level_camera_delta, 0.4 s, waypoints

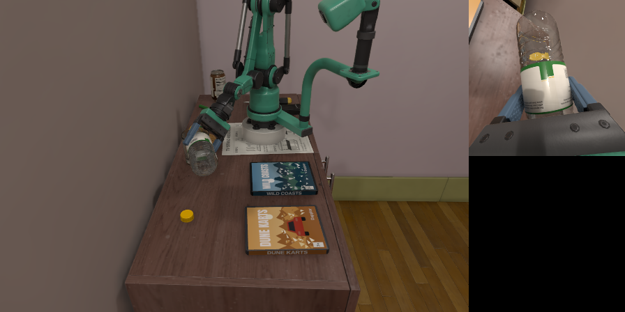R -103 408 681, -49 55 -68, -68 -73 -10, 59. Camera 527, -2 54 84, 100 4 0

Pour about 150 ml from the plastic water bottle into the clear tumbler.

R500499500498500500498
